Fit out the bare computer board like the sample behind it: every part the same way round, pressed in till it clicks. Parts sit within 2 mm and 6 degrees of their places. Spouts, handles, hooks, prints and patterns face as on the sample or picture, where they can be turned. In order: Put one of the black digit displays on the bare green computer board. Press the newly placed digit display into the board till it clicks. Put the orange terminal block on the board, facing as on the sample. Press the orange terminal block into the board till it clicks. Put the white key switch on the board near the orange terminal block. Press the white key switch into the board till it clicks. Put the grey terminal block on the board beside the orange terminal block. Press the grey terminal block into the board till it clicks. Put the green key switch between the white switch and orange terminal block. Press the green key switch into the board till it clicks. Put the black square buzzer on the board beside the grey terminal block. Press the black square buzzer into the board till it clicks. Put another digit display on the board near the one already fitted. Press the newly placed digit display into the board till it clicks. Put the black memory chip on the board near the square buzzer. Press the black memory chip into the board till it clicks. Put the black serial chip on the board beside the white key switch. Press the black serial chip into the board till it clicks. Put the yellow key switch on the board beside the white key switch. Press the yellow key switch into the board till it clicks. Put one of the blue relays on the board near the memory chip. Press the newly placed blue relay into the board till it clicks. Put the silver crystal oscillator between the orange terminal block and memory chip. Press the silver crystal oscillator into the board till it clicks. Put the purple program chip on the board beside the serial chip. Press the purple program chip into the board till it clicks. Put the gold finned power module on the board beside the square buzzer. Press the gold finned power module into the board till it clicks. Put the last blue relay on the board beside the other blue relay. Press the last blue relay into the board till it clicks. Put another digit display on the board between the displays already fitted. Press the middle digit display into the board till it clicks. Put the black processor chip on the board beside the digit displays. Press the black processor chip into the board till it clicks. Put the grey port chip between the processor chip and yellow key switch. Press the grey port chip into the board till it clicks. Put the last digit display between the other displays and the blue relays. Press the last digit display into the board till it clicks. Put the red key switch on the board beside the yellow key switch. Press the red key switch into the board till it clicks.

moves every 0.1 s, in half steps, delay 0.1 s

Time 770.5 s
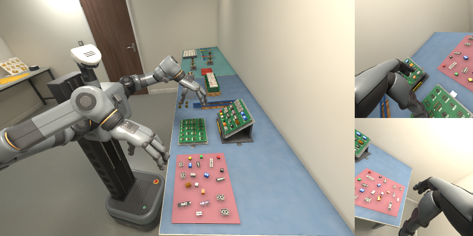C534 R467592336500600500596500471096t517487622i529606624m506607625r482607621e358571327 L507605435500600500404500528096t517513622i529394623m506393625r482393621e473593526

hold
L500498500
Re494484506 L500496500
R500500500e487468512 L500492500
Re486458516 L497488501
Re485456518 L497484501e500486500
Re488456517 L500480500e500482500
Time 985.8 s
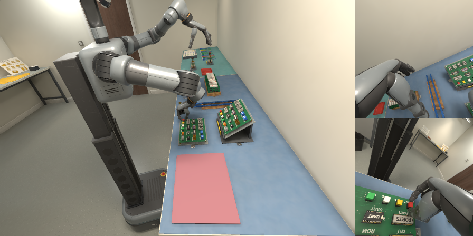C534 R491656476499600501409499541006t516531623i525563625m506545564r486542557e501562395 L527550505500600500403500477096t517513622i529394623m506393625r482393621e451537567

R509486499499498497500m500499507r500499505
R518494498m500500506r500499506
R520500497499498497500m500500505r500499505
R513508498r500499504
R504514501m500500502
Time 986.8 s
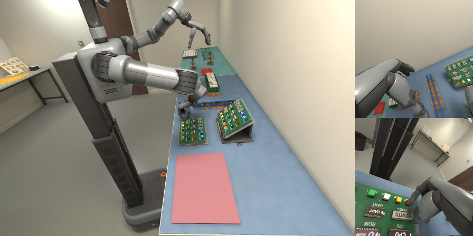C534 R493655476500600500408500540005t517530623i525558623m506544575r487540566e501561396 L525549504500600500403500477096t517513622i529394623m506393625r482393621e451537567

Ri501509504
R508526496i501510504
R507518498i501511504
R507506498t500496500i501515504
R504484499t500491500i502522503
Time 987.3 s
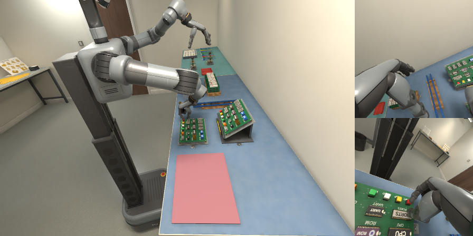C534 R494654476500600500408500540006t517530623i525560624m506544575r487540566e501561396 L526549504500600500403500477096t517513622i529394623m506393625r482393621e451537567

R499458502501498498500t500486500i502528500e507468487
R500428506501492498500t500487500i501514498e509454493
R499416510501484498500t500492500i500500499e509454503
R500426519500472500500i499494500
R501446528499462502500
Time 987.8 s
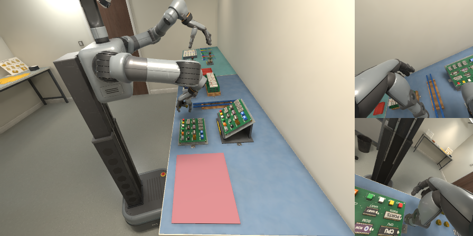C534 R495639477501600500405501532033t516514624i527583625m506544575r487540566e503552395 L526549505500600500403500477096t517513622i529394623m506393625r482393621e451537567

R505470535499452502500
R505486540500446500500
R503494539500448500500e492506582
R501498534500452500500e489502579
R501500528500460500500
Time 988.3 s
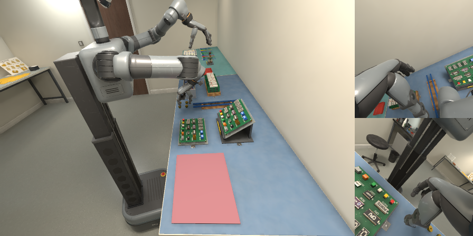C534 R496633487500600500401500486032t516513623i527580625m506544575r487540566e503552412 L527549505500600500403500477096t517513622i529394623m506393625r482393621e451537567

R501502522500468500500
R502502513500478500500
R501500509498488499500
hold
R499500502501498498500
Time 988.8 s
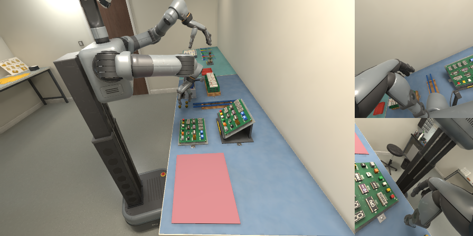C534 R496633491500600500407500464032t516513623i527580625m506544575r487540566e500553424 L527549505500600500403500477096t517513622i529394623m506393625r482393621e451537567

hold
hold
R501500498
hold
hold
